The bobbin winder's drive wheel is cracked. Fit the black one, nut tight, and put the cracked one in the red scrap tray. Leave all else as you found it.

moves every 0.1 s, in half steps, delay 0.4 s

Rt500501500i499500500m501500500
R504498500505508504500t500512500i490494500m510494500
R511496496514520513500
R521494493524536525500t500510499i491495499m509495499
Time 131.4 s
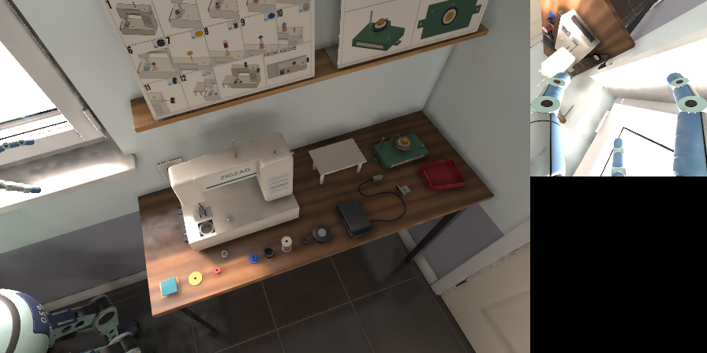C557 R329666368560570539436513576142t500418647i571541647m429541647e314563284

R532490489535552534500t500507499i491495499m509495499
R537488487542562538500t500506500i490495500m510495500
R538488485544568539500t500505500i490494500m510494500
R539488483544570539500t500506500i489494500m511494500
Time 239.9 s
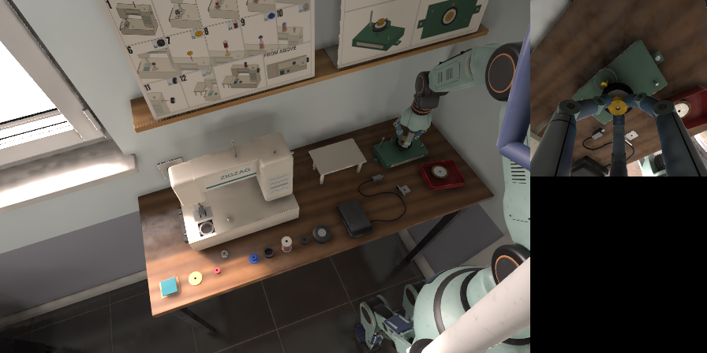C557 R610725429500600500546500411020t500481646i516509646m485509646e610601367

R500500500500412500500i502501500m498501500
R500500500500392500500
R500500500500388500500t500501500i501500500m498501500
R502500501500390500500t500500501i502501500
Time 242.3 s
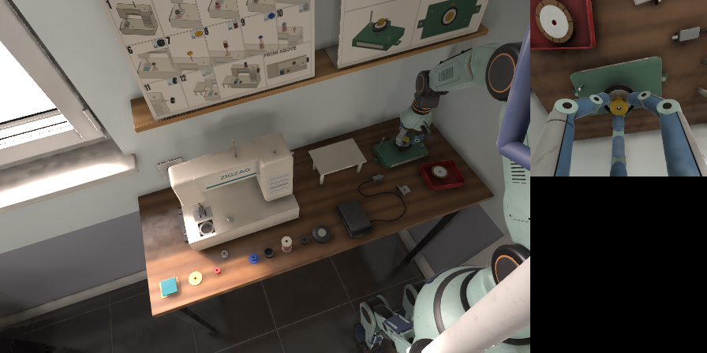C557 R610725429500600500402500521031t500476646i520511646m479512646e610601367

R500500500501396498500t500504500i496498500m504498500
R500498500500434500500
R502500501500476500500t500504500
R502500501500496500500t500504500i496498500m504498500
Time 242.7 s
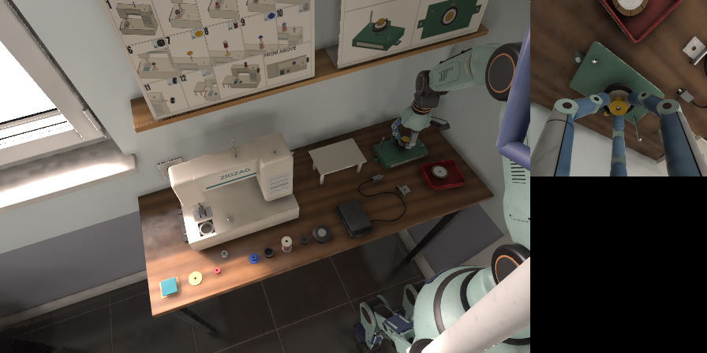C557 R609725429500600500419500441031t500476646i520511646m479512646e610601367

R500500500t500504500i496498500m500501500
Rt500501499i499499499m502499499
Rt500504498i495497497m506496497
R500502500500508500500t500505497i493496496m509495496
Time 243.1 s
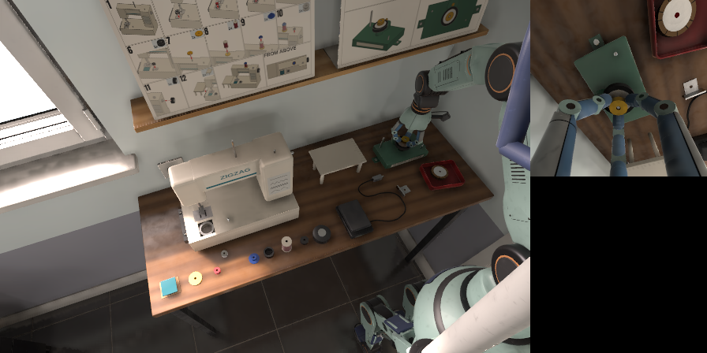C557 R610725429500600500440500420024t500480646i517510646m482510647e610601367

R500500500500546500500
R500500500500588500500m507496497
R500500500500608500500t500505498m507495497
R501500498500612500500t500506498i491496496m508494496
R501500498500612500500t500507497i490495495m509493495
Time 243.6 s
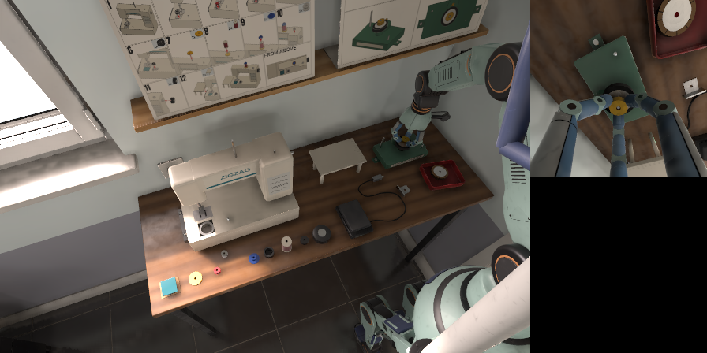C557 R609725429500600500435500424022t500481646i516509646m483510646e610601367

R500500500500610500500
R500500500500612500500
R500500500500612500500
R500500500500612500500
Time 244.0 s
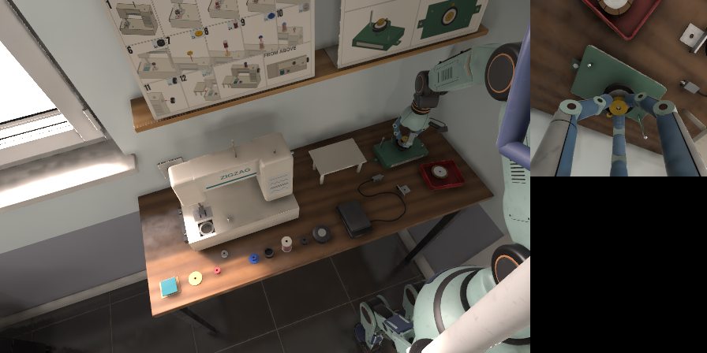C557 R609725429500600500400500494021t500481646i516509646m483510646e610601367

R501500498500612500500
R501500498500610500500
R500500500499610502500
R500500500499612502500
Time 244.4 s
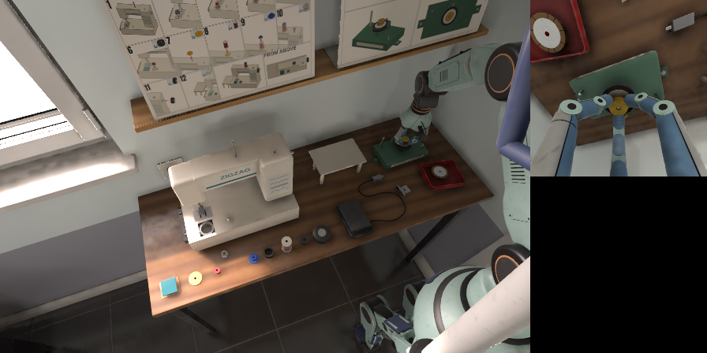C557 R609725429500600500428500570021t500482646i516509646m484510646e610601367

R501500498500612500500
R500500500500612500500
R500500500500610500500
R500498500500612500500
